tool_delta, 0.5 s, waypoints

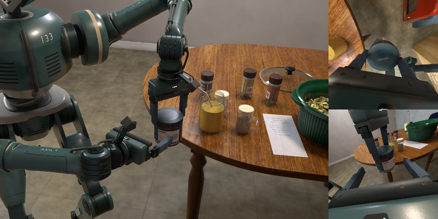R -24 535 738, 54 18 82, 84 0 -55, 110. L 27 527 813, 0 100 0, -86 1 -51, 82. Camera 674, 1 53 85, 100 -3 0

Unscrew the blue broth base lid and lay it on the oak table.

R477501564 L500500500500500500490
